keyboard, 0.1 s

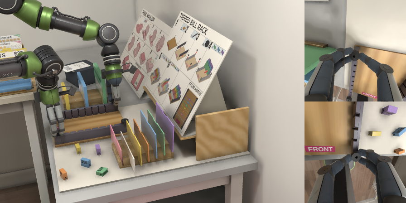R -336 630 1217, 9 97 -21, 44 -23 -87, 13, tips 0 -15 144, 12 15 146, -12 14 146. L -168 631 1439, -6 98 21, 29 22 -93, 13, tips 0 16 144, 12 -14 146, -12 -15 146. Base. Camera 691, -2 41 91, 100 5 0

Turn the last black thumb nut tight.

R> e4 x12 L> x13 thumb 0 -2 -1 index 0 2 -1 middle 0 2 -1
